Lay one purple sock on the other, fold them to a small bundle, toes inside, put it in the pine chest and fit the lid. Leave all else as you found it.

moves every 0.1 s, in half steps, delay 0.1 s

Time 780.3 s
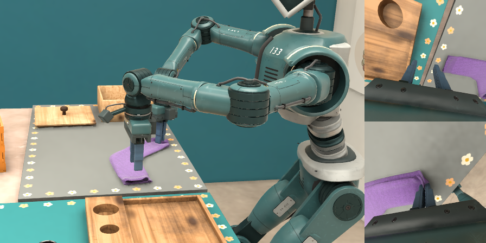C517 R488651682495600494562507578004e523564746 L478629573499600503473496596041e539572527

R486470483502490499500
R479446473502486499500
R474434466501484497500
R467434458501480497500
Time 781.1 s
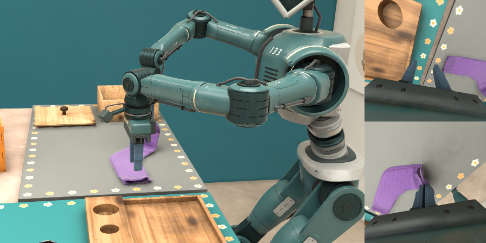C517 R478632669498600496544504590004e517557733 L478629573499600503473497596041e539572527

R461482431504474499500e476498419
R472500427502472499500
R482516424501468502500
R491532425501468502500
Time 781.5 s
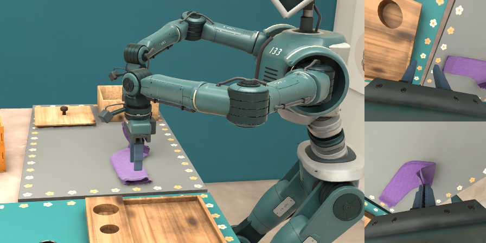C517 R469628654500600499525501597004e511558715 L478629573499600503473497596041e539572527

R496540428503470501500
R497550432503476501500
R499554437500480500500
R499552452498484501500
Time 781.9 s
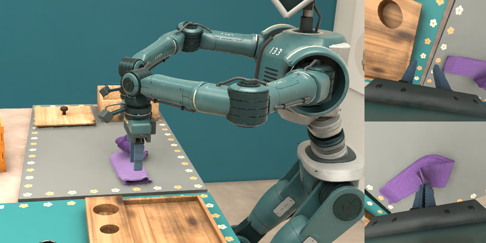C517 R468638636500600501502499600004e509567695 L478629573499600503473497596041e539572527

R498544463499488503500
R499536471501492502500
R499528477500494500500
R500516487
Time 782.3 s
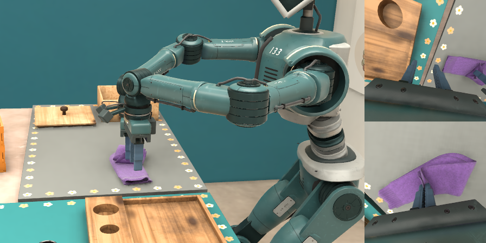C517 R468647628500600500493500600004e510574687 L478629573499600503473497596041e539572527

hold
hold
hold
hold
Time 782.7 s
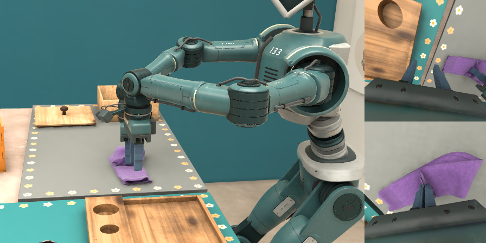C517 R468648627500600500492500600004e510574687 L478629573499600503473496596041e539572527

hold
R500500500500500500540
R500500500500500500540
R500500500500498500540
R500500500500498500540
R500500500500500500540
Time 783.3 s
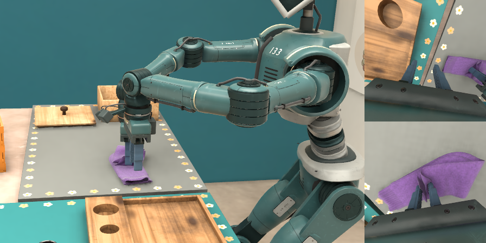C517 R468648627500600500492500600027e510574687 L478629573499600503473496596041e539572527

R500502500500500500540
R500502500500500500540
R500500500500500500540
R500500500500500500540
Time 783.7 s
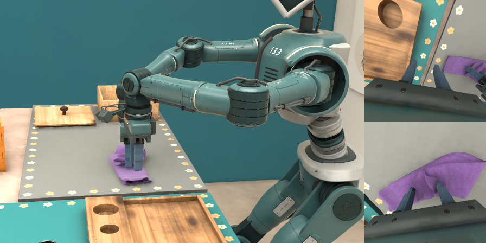C517 R468648627500600500492500600058e510574687 L478629573499600503473496596041e539572527

R500500500500500500540
R500500500500500500534
hold
hold
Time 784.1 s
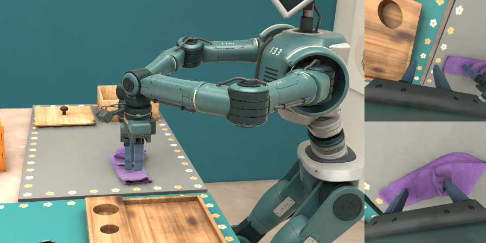C517 R468648627500600500492500600094e510574687 L478629573499600503473496596041e539572527

hold
R499500498
R503496484492500501500
R509486470485500499500
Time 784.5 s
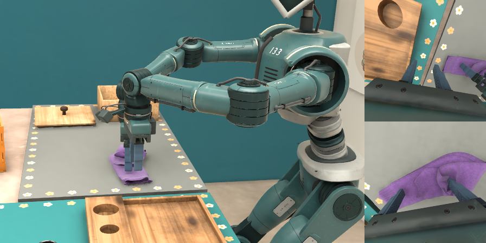C517 R468648626500600499492501600110e510574687 L478629573499600503473496596041e539572527

R509456470482500497500
R508426479485502499500
R503430510491514499500
R500450540497526499500
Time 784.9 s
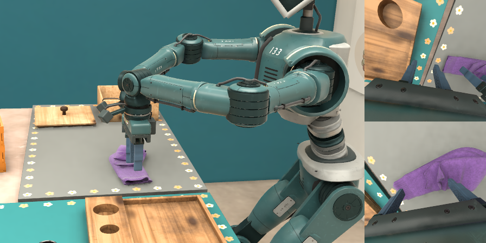C517 R470637621501599488494512599110e509568692 L478629573499600503473496596041e539572527

R497466562499532498500e499462563
R494474571501534497500
R494478573503534497500
R495480575503534497500
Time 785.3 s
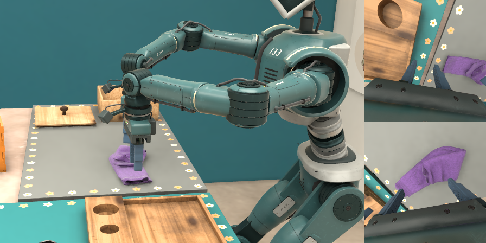C517 R469630635499599488518512598110e509561706 L478629573499600503473496596041e539572527

R497484575503534497500
R497486575503536497500 L499502503e497492503
R499490576503536497500 L497508518e492494507
R500492578503534497500 L495516535e480502517
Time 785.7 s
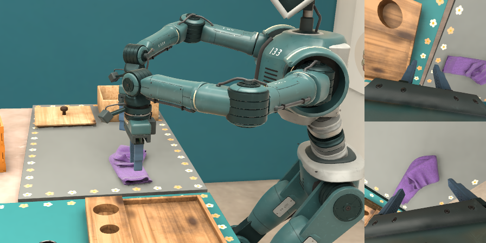C517 R468627649498599490541510591110e511558716 L478629573499600503473496596041e538571527

R502494577503534497500 L494528554503500501500e474510523
R502494577501534497500 L491534570
R502494577501534497500 L492534574503500501500
R500494578503534497500 L492532572503500501500
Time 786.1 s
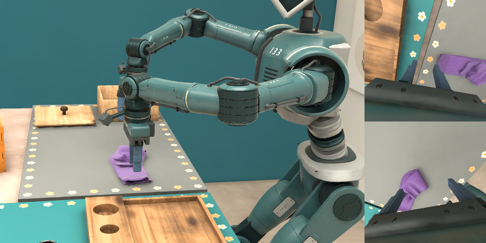C517 R468625666497600492564508577110e516555729 L477634584499600505473495596041e533573532

R501494575503534497500 L493526557
R502494577503536497500 L494520540502500499500
R502494577503536497500e528490541 L497510522
R501494575503534497500e527492538
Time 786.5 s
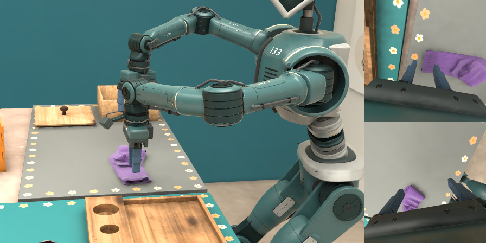C517 R469623686497600495584505554110e523554743 L475641598499600506473494596041e526576540

R501494575503534497500e529494537
R502494577503534497500
R502494577503534497500
R502492577501534497500
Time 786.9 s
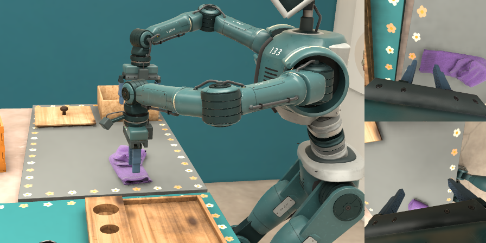C517 R469622703498600498595502530110e529553751 L475641598498600506473493596041e526576540

R502494577501534497500
R502496573503534497500
R500496559504528499500
R499496542502520499500
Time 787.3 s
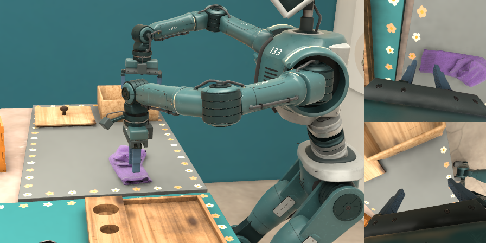C517 R470621718500600499600501507110e534554756 L475641598498600506473493596041e526576540

R501498523
hold
R500500500502500499500
hold
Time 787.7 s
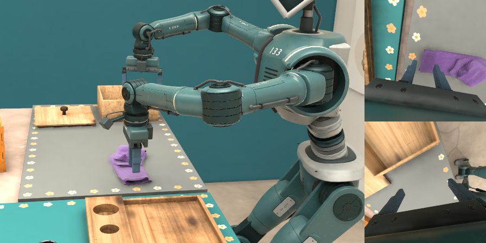C517 R470620723500600500600500498110e536554758 L475641598498600506473493596041e526576540

L500504500
L503522501500498500500
L507542502500496500500
L509550501500496500500
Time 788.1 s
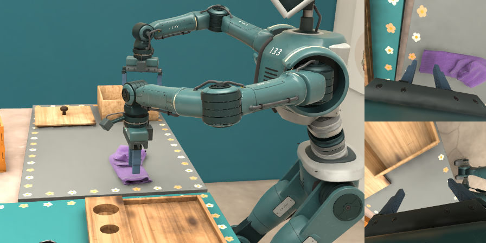C517 R470620724500600500600500498110e536554758 L475643598498600506472493596041e526577540

L507544502501496502500
L504530501
L502514499
L500508500
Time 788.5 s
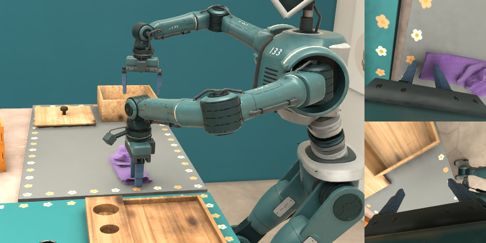C517 R470620723500600500600500498110e536554758 L477652599497600507470493595041e526581540

hold
L500506500499500498500
hold
hold
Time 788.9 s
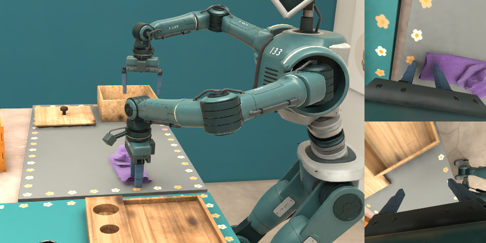C517 R470620723500600500600500498110e536554758 L477652599498600506469493595041e526581540

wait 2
L499506509500500500460
L495508516500500500460
L494508521502500499460
L495508518500500500468
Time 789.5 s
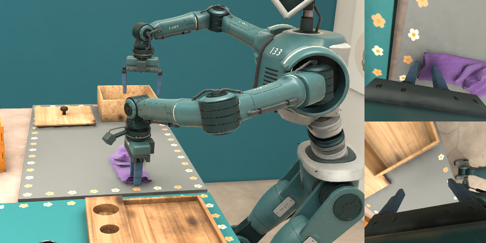C517 R470620723500600500600500498110e536554758 L476652601497600507469493595023e525582542

L496508514
L498508507499500498500
hold
hold
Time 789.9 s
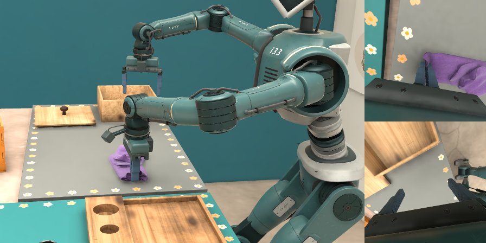C517 R470620724500600500600500498110e536554758 L475651603497600507469493595004e524582543

hold
L499490511497502499500
L495470525497506499500
L490448539497508499500
L486438547497510499500
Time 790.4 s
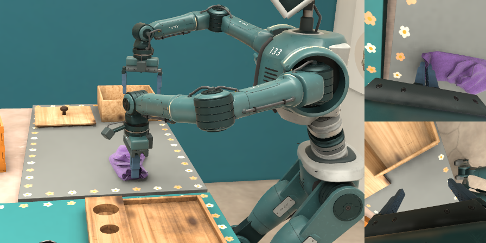C517 R470620723500600500600500498110e536554758 L474649606498600506471494596004e522580545

L481440557497510499500
L479450564497512499500
L481464571496512499500
L483474577496512499500
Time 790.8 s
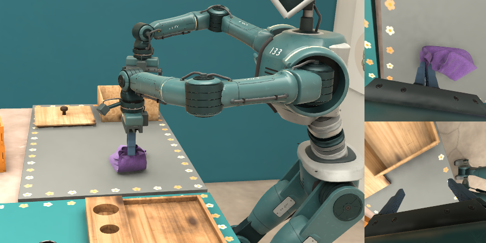C517 R470620723500600500600500498110e536554758 L470636617500600504479496598004e516575556

L486490580496514501500
L490506581498516501500
L497526575498516501500
L499540568498514501500
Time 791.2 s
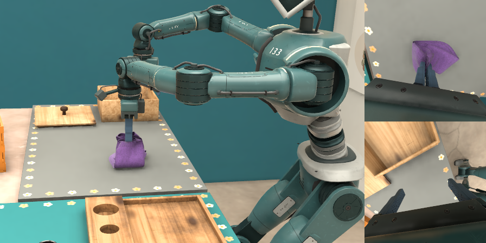C517 R470620723500600500600500498110e536554758 L467634635500600501489499599004e511574574

L501544554498512501500
L500542540501508502500
L500538525501506502500
L500530519
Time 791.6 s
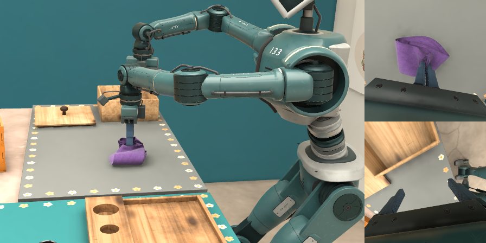C517 R470620724500600500600500498110e536554758 L467643647500600500498500600004e510579586

L499518511
hold
hold
hold
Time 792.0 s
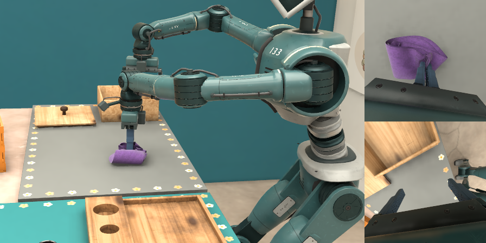C517 R470620723500600500600500498110e536554758 L467647650500600500500500600004e510581590

L500500500
L499500504502502499540
L500500525504502499540
L501498550508500499540
L502486573513500500540
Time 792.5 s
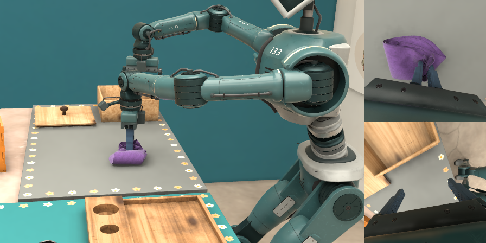C517 R470620723500600500600500498110e536554758 L467647653500600502500498600022e511581593

L501468580515500501540
L501440550513500500540
L501418504511500501540
L502428453504500501540
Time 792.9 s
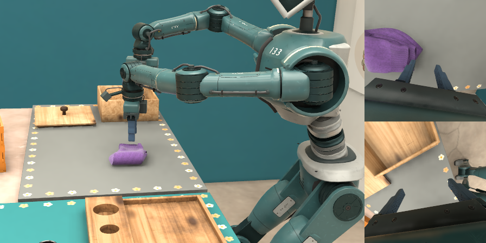C517 R470620724500600500600500498110e536554758 L467639666500599511500489599053e511579600

L501448418498500501540
L501460405496500499538
L503464400495498497500
L507466399495498497500
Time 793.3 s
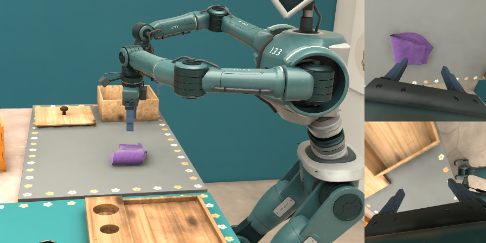C517 R470620723500600500600500498110e536554758 L468625649499599511500489599094e510571578

L515470398496500499500
L527476401496500499500
R499500496 L536480404493500498500
R498504475e490492489 L541482405493500498500
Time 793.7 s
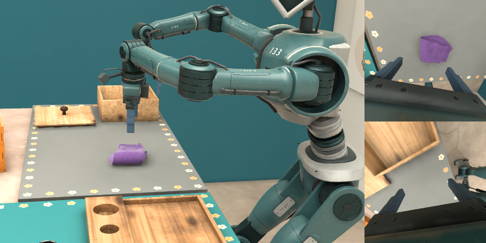C517 R470620723500600500600500498110e536554758 L472619627499600508499492600109e515568559

R500508449e481490479 L541482405496500499500
R500510422500502500500e471492467 L540482403496500499500
R498514404e461494456 L540482403493500498500e551486425
R498516398500502500500e456496447 L541484405
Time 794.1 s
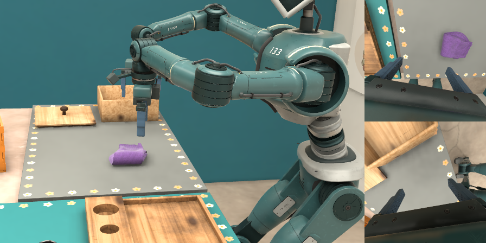C517 R469622713500600500600500498110e532553753 L480615608499600504499496600109e523567545

R498516398e456498443 L538484410496500499500
R498516396500502500500e459500440 L531486427496500499500
R497516394e460502433 L523490448
R500518395498502501500e463502430 L512496473497500499500
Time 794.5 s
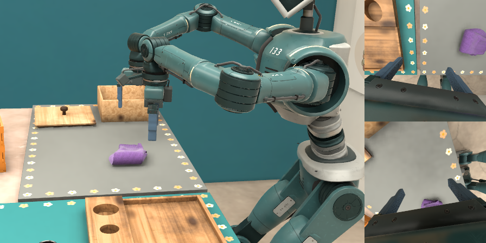C517 R469626687500600501600500496110e520552736 L489611588499600501499499600109e536565529

R500516395498502501500 L503498491
R498516396500502500500
R498516396500502500500
R498514398
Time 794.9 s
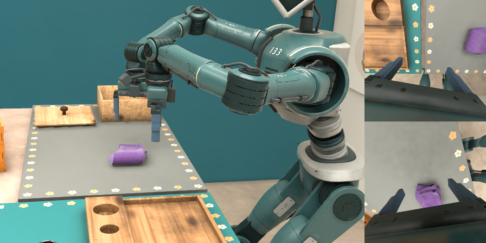C517 R469629664500600501600500495110e512554719 L490611586500600500499500600109e537565528

R498514402498502501500
R499512418
R500510441
R499506471500500500500
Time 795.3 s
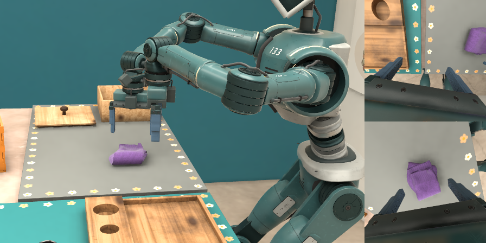C517 R468632646500600500600500493110e510558706 L490611586500600500499500600109e537565528

hold
R500500500
R500500500
R500504500
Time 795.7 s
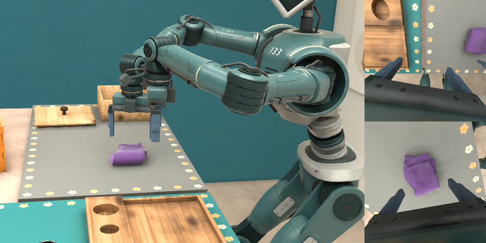C517 R468633642500600500600500493110e510559702 L490611586500600500499500600109e537565528

R497524503
R498548507
R498566507
R497572505
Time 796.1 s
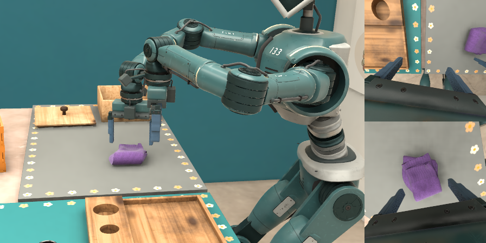C517 R468640643500600500600500493110e509562702 L490611586500600500499500600109e537565528

R499560503
R500542500
R500520500
R500506500
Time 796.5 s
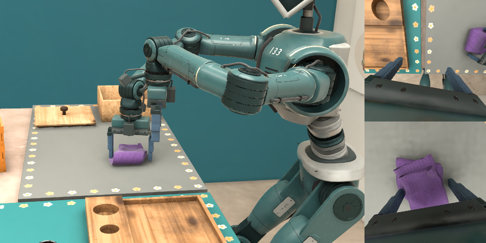C517 R468651643500600500600500493110e508569701 L490611586500600500499500600109e537565528

hold
hold
R502506499499500498460
R502506499499500498460
R503506501501500497460
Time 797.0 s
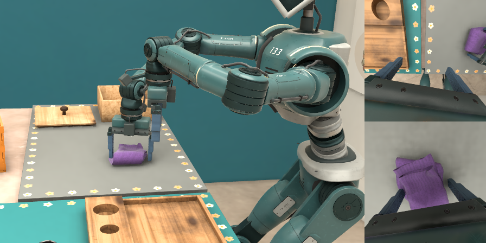C517 R468651643499600500600501493105e508569701 L490611586500600500499500600109e537565528

R504504501501500496460
R504504501499500496490
R504506501499500498490
R503506501501500497490
